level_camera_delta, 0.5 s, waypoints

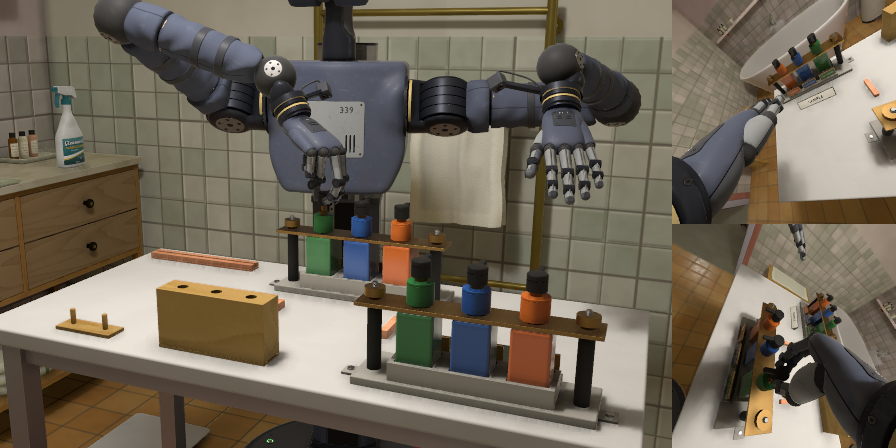R -19 256 1255, 0 100 -1, 72 -1 -70, 15, tips 14 32 123, 24 62 125, 6 60 125, -10 43 56, -22 42 51. L 335 234 1149, 0 100 0, 13 0 99, 30, tips 55 -103 75, 27 -143 97, 5 -153 102, -18 -145 97, -40 -123 85. Base. Camera 1277, 0 24 97, 100 0 0

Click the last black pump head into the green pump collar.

R499500500501500500485t504528488i497483494m500486493r500500500l501499501 L500501499500500500501t501499499i500500500m500500500r500500500l500499500 B500500500
